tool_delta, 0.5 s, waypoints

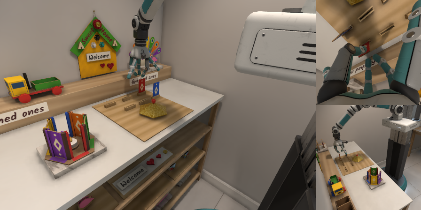R -82 293 920, -1 100 0, -76 0 64, 25, tips 0 -20 147, 113 -37 129, 12 16 147, -12 17 147, -113 -36 129. Base. Camera 435, 3 46 89, 100 -6 0

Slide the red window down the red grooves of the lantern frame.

R473507514500500504499t500500500i500499500m500500500r499500500l500500500
